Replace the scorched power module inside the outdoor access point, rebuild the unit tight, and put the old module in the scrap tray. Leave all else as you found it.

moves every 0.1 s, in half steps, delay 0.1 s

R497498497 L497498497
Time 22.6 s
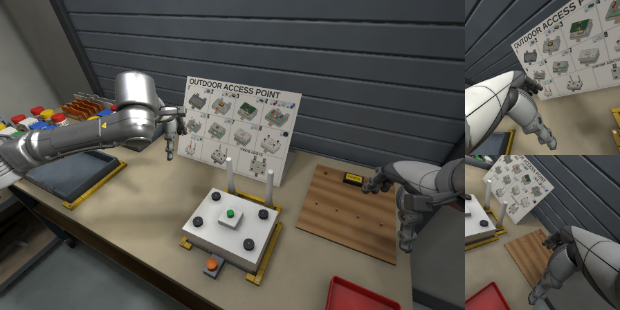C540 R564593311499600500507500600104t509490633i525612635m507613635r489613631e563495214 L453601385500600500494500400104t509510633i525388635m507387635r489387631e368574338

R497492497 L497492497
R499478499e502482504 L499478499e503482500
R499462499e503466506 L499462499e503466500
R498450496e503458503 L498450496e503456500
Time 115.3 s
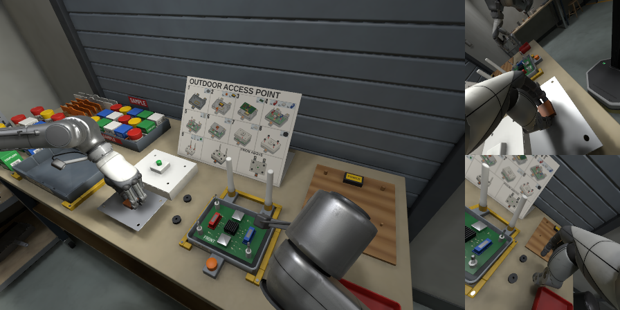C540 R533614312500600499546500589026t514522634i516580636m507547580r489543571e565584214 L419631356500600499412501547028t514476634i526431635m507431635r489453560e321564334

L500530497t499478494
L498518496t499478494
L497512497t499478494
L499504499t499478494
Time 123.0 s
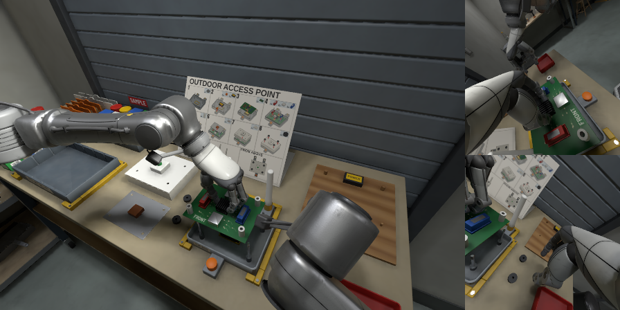C540 R533614312500600499546500589026t514522634i516580636m507547580r489543571e565584214 L487611337500600500412500547024t515470634i526429635m506429635r489453560e380560344

L433496534t501479494i498512497
L432498532t501479494
L432498532t501479494
L432498532t501478493
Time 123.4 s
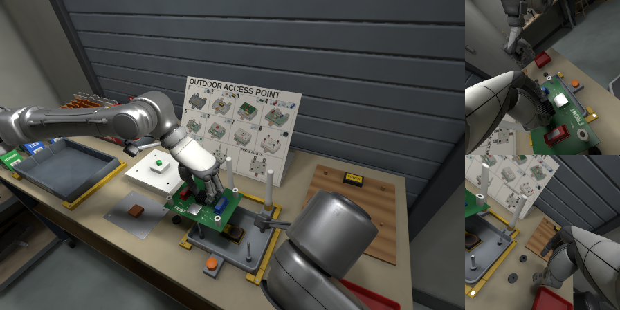C540 R533614312500600499546500589026t514522634i516580636m507547580r489543571e565584214 L473611344500600500412500547025t515470634i525429636m506429635r489453560e367559345

L430498534t501478493
L432496535t501478493
L432498532t501478493e455490496
L435498532t501478493
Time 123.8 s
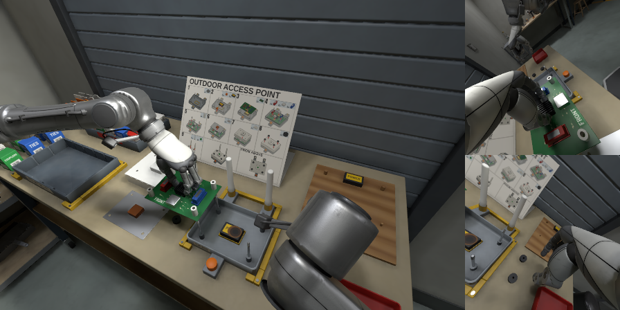C540 R533614312500600499546500589026t514522634i516580636m507547580r489543571e565584214 L458612352500600500412500547024t515470634i525429636m506429635r489453560e354559345

L442496528t501478493
L451496523t500478493
L465498517t500478493
L478498509t500478493
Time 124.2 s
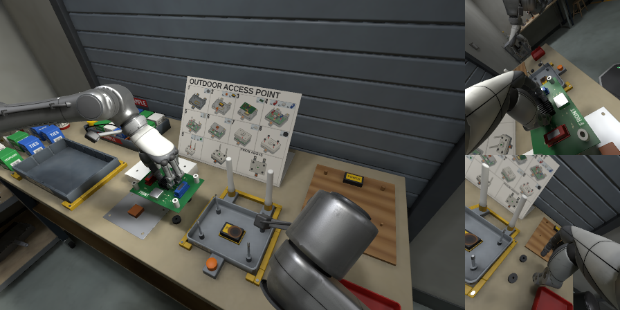C540 R533614312500600499546500589026t514522634i516580636m507547580r489543571e565584214 L447611358500600500412500547024t515470634i525429636m506429635r489453560e345558343

Lt500478493
Lt500478493
Lt500479493
Lt500479493
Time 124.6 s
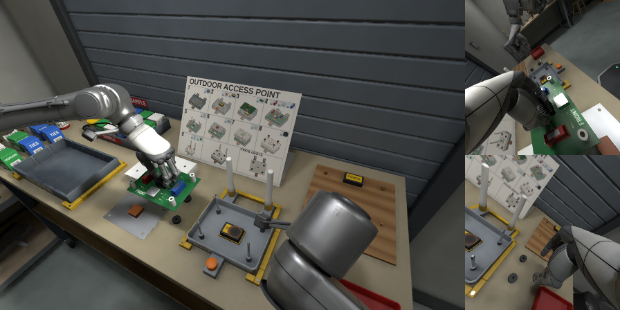C540 R533614312500600499546500589026t514522634i516580636m507547580r489543571e565584214 L445611359500600500412500547024t515470634i525429636m506429635r489453560e343558343

Lt500479494
Lt500479494
Lt500479494m500510497
Lt500478494
Lt500478493
Lt500478493m500510496
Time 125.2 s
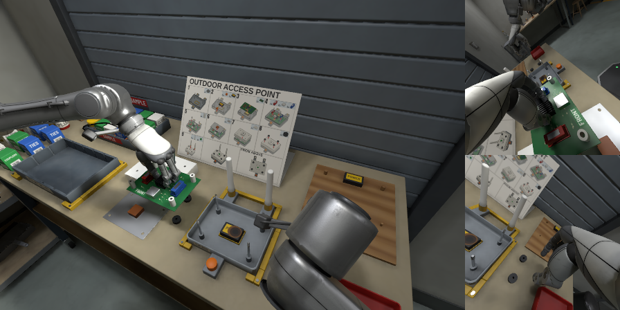C540 R533614312500600499546500589026t514522634i516580636m507547580r489543571e565584214 L445611359500600500412500547024t515470634i525430636m507429635r489453560e343558343

R496498499t500499500 Lt499478493
R489498503t500496500i500503500 Lt499478494
R478498509 Lt499478493i498512496
R457498520 Lt499478493
R436498531500502500500 L497498500t499478493
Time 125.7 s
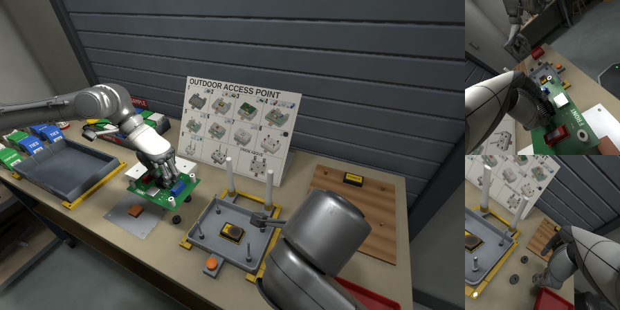C540 R531614313500600500546500589030t513519634i516583636m507547580r489543571e565585216 L445611359500600500412499547024t515470634i525430636m507429635r489453560e343558343

R421498538 Lt499478493i499511496
R412498541 Lt499478493
R410498544 Lt499478493
R411498543e452518595 Lt499478494
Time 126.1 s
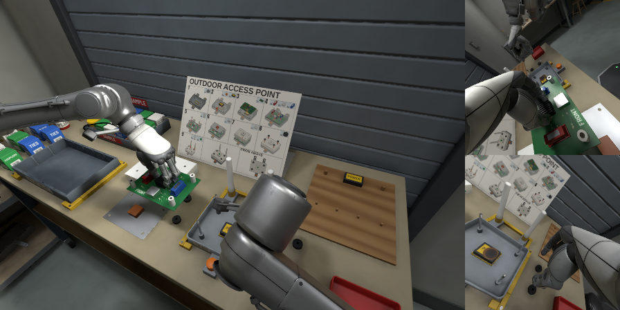C540 R516614321500600500547500588031t513518634i516583636m507547580r489543571e558593234 L445612359499600500412499547024t515470634i526430635m507429635r489453560e343558343

R415498541 Lt499478493
R419502540501500501500 Lt499478493
R436516531 Lt499478493
R455534519 Lt499478493
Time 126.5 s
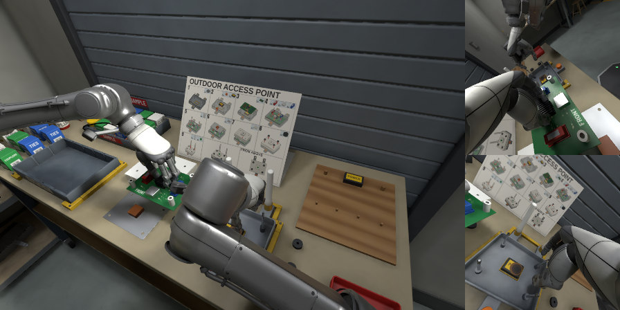C540 R497615331500600500547500588031t513518634i516583636m507547580r489543571e547597253 L445612359500600500412499547024t515471634i526430635m507429635r489453560e343558343

R479550508 Lt499478493
R494558500 Lt499478493
R500548497 Lt499478493
R500532497 Lt499478493
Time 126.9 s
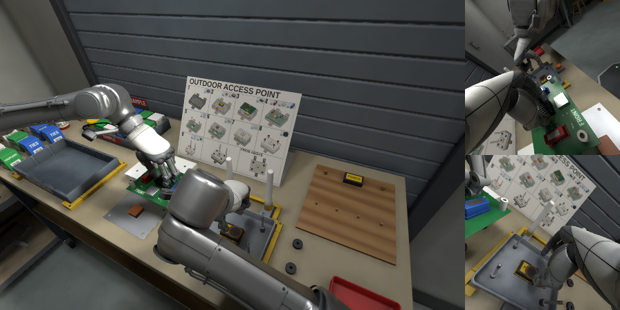C540 R491625334500600500547500588031t513518634i516583636m507547580r489543571e542602255 L445612359500600500412500547024t515471634i526430635m507429635r489453560e343558343

R500514497 Lt499478493
Lt499478493
Lt499478493
Lt499478493
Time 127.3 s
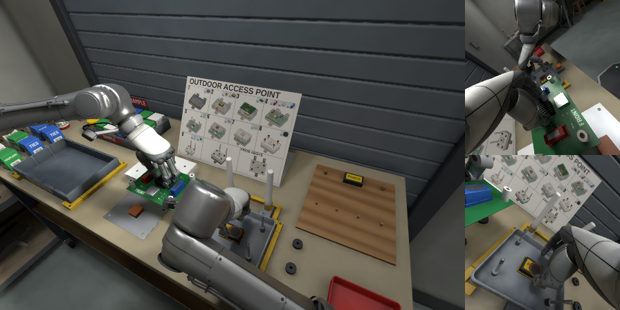C540 R491629334500600500547500588031t513518634i516583636m507547580r489543571e542604253 L445612359500600500412500547024t515470634i526430635m507429635r489453560e343558343

Lt499478493i498511497
R499498499 Lt499478493
Lt499478494
Lt499479494
Lt499479494
Lt499478494
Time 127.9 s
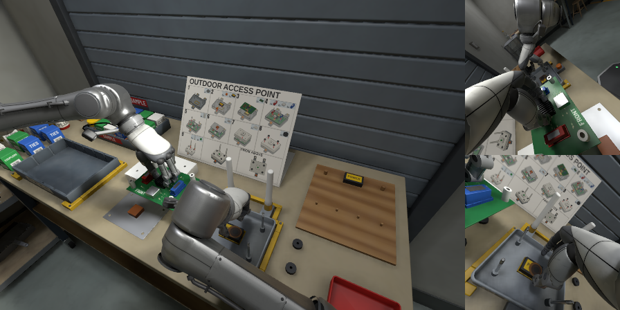C540 R491629334500600500547500588031t513518634i516583636m507547580r489543571e541604253 L445612359500600500412500547025t515471634i525430635m507429635r489453560e343558343

R500500497 Lt499478494
R500508497e503496500 Lt499478494
R500518500 Lt499478493
R500530500501500499500 Lt499478493
R499538499 Lt499478493
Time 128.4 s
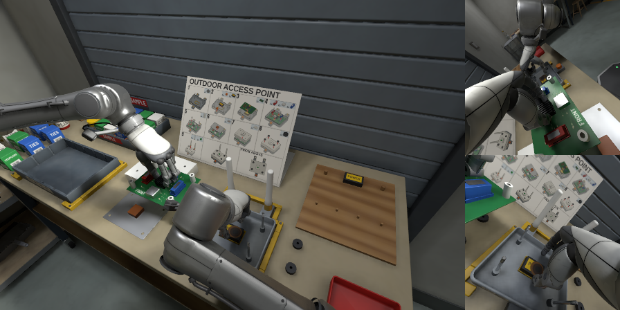C540 R491632334500600500547500588031t513518634i516583636m507547580r489543571e542604252 L445612359500600500412500547024t515470634i525430635m507429635r489453560e343558343

R500532500 Lt499478493
R500524497 Lt499479493
R500512497 Lt499479494
R499502499 Lt499479494
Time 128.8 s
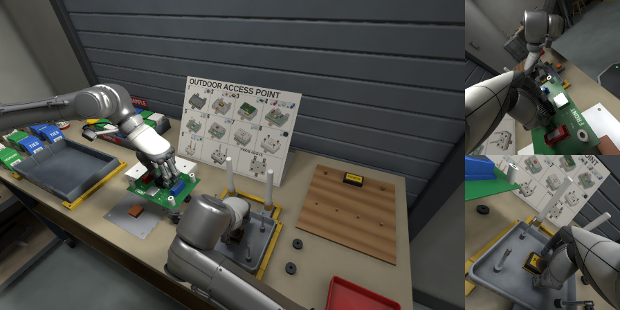C540 R491639334500600500547500588031t513518634i516583636m507547580r489543571e541607250 L445612359500600500412500547024t515470634i525430635m507429635r489453560e343558343

Lt499478494
Lt499478494
Rt501503500i500497500 Lt499478493i499511497
Rt501506500i500493499 Lt499478493
Rt501506500 Lt499478493
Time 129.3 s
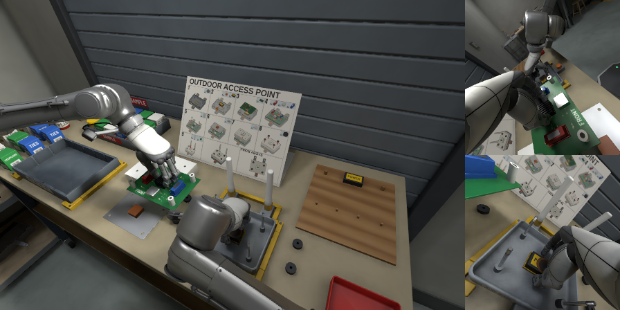C540 R491639334500600500547499588029t513520634i516582636m507547580r489543571e541608250 L445612359500600500412500547024t515470634i526430635m507429635r489453560e343558343

Rt501505500i500494500 Lt499479494
Rt501504500i500496500 Lt499479494
Rt501504500i500496500 Lt499479494
Rt500499500i500495500 Lt499479494
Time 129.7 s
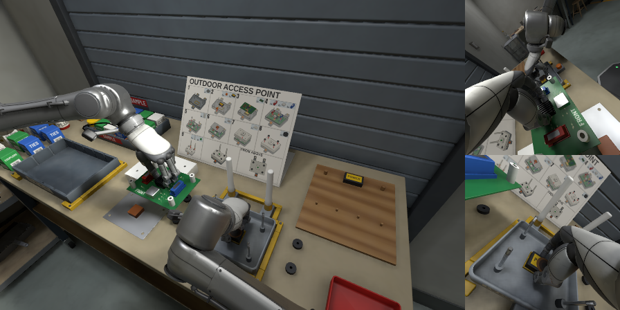C540 R491639334500600500547499588020t514525634i517575636m507547580r489543571e541608250 L445612359500600500412500547024t515470635i526430635m507429635r489453560e343558343

Rt500504499i500496499 Lt499478494
Rt501512497i501489497m500500498r500500498 Lt499478494
Rt502522495i502482495m500500496r500500497 Lt499478493
Rt502523494i503480494r500500497 Lt499478493
R500490497t502522494i503480494m500500497r500500497 Lt499478493
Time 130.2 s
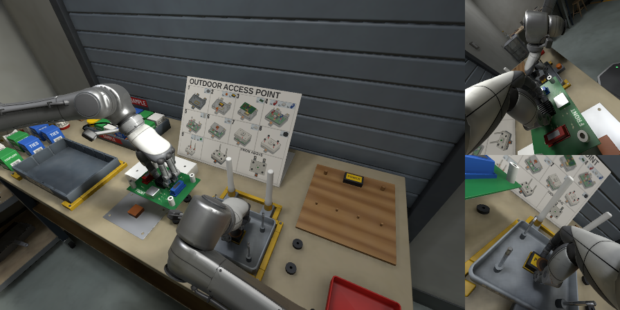C540 R491639334500600500547499588018t515526634i516573635m507547577r489543569e541608250 L445612359500600500412500547024t515470635i526430635m507429635r489453560e343558343

R500480497t502522494i503479494m500500497r500500497 Lt499479493
R499462499t502522494m500500497r500500497 Lt499479494
R499446499t502521494m500500497r500501497e506476522 Lt499478494
R500430497t502522494m500500497r500501497e508470529 Lt499478494
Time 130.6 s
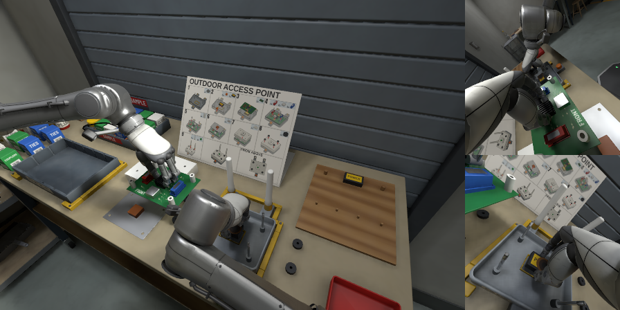C540 R491633334500600501547499588017t515527634i517573635m507547573r489544565e541606251 L445612359500600500412500547024t515470634i526430635m507429635r489453560e343558343

R501418496t502522494m500500497r500501497e507468531 Lt499478493
R507424493t502522494m500500497r500501497e508468524 Lt499478493
R517436488t502522494m500501497e515470511 Lt499478493
R539460476t502522494r500501499 Lt499478494
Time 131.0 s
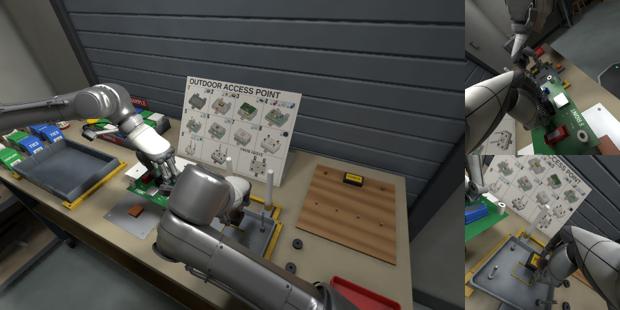C540 R493618334500600501547499588017t515527634i517573635m507547570r489545561e543600256 L445611359500600500412500547024t515470635i526430635m507429635r489453560e343558343

R561482464500498500500t502522494r500501499 Lt499479494
R576496453500496500500t502521494m500501499 Lt499478494
R587498447500496500500t502521494 Lt499478493
R590500444499496499500t502522494e557468397 Lt499478493
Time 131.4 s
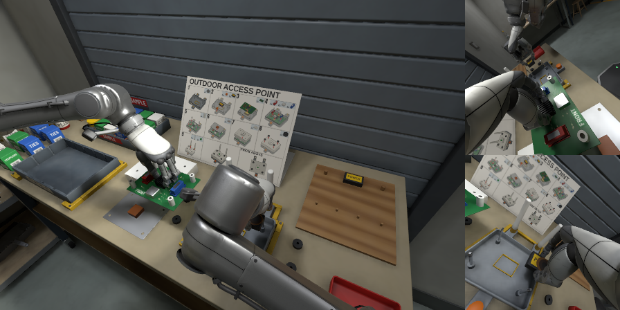C540 R506614326500600501545499589018t515527634i517573635m507549568r489546560e552596246 L445612359500600500412500547024t515471635i526430635m507429635r489453560e343558343

R587500444t502521494e554460395 Lt499478493
R584500442500496500500t502521494 Lt499478494
R581502439t502521494 Lt499479494
R578506433501498499500t502521494 Lt499479494
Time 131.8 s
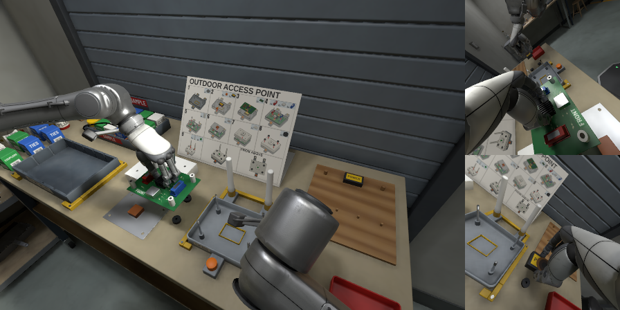C540 R526615313500600500542499591018t515527634i517573635m507549567r489546560e563588222 L445612359500600500412500547024t515470635i526430635m507429635r489453560e343558343

R575508431500496497500t502521494 Lt499478493
R574508429t502521494 Lt499478493
R573510431500498500500t502521494 Lt499478493
R571512432500498500500t502521494 Lt499478494
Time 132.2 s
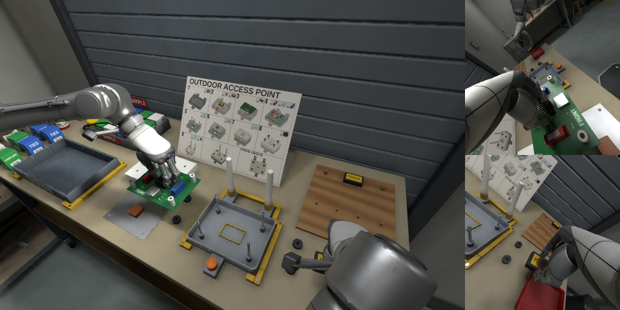C540 R542617298501600501540499592018t515527634i517573635m507549567r489546560e568576196 L445611359500600500412500547024t515470635i526430635m507429635r489453560e343558343

R566514435500496500500t502521494 Lt499479494
R549528450t502521494 Lt499479494
R531544466t502521494 Lt499478493
R515544484t502521494 Lt499478493
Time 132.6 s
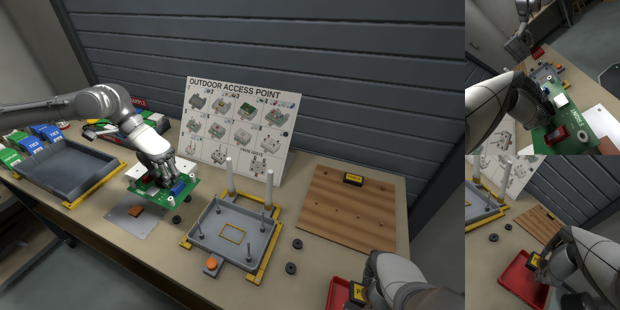C540 R555622287500600501538499592018t515527634i517573635m507549567r489546560e566563177 L445611359500600500412500547024t515471635i526430635m507429635r489453560e343558343

R503530494t502521494 Lt499478493
R496514499500500497500t502521494 Lt499478494
Rt502521494 Lt499479494m499511496
Rt501521494 Lt499479494
